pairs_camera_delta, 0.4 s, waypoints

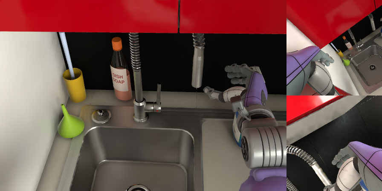R 167 -31 758, -54 -22 81, 74 -59 33, 56, tips 15 11 124, 21 82 126, 4 83 125, -12 83 122. L -292 7 439, 5 72 69, -9 70 -71, 96, tips 15 12 123, 21 -106 124, 4 -106 125, -13 -107 122. Camera 884, -5 -72 -69

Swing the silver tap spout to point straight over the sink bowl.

R: position x=-1 y=-19 z=+67 rotation rx=+2.0 ry=-6.2 rz=+9.8 grip=+1 thumb thumb_x=+0 thumb_y=+0 thumb_z=+0 index index_x=+0 index_y=+0 index_z=+0 middle middle_x=+0 middle_y=+1 middle_z=+0 ring ring_x=+0 ring_y=+0 ring_z=+0 | L: position x=+0 y=+0 z=+0 rotation rx=-0.1 ry=+0.0 rz=+0.0
